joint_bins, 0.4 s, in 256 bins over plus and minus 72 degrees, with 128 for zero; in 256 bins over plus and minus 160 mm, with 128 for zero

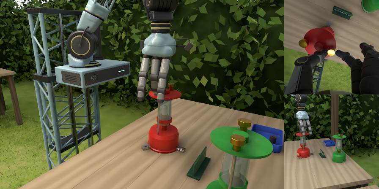R joints -36 26 -60 122 30 49 33, 560 -120 244, -1 1 -100, 27 -96 -1, 23, tips 0 -24 175, 30 95 176, 0 23 177, -30 94 177. Torso joints 569. Camera 876 -686 426, -53 79 -31, 83 56 0

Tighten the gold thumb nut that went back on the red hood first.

124 126 123 127 126 131 130 65 128 121 128 128 139 123 128 132 128 128 138 123 128
